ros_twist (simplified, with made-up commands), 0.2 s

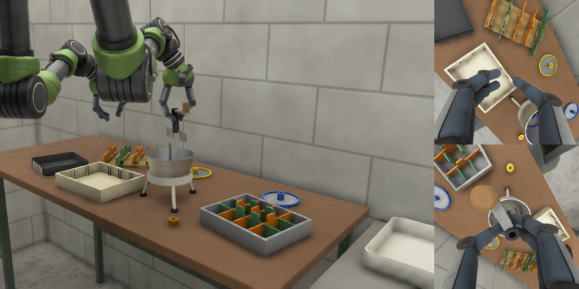R 475 190 281, -3 1 -100, -94 33 3, 6, tips 0 -9 144, 12 14 146, -12 13 146. L 396 481 247, 31 23 -92, 89 -41 20, 20, tips 0 19 145, 12 -18 147, -12 -18 147. Base. Camera -127 -809 497, 58 77 -25, 80 -59 3

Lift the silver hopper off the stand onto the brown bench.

right_twist: {linear: {x: -0.052, y: -0.205, z: 0.024}, angular: {x: 0.01, y: 0.00, z: -0.16}}
right_gripper: {position: 0.000}
right_thumb: {thumb_x: 0.000, thumb_y: -0.004, thumb_z: 0.007}
right_index: {index_x: 0.000, index_y: 0.000, index_z: 0.000}
right_middle: {middle_x: 0.000, middle_y: 0.000, middle_z: 0.000}
left_twist: {linear: {x: 0.044, y: -0.189, z: -0.057}, angular: {x: -0.10, y: -0.10, z: -0.54}}
left_gripper: {position: 0.020}
left_thumb: {thumb_x: 0.000, thumb_y: 0.000, thumb_z: 0.000}
left_index: {index_x: 0.000, index_y: 0.000, index_z: 0.000}
left_middle: {middle_x: 0.000, middle_y: 0.000, middle_z: 0.000}
cmd_vel: {linear: {x: 0.000, y: 0.000}, angular: {z: 0.00}}
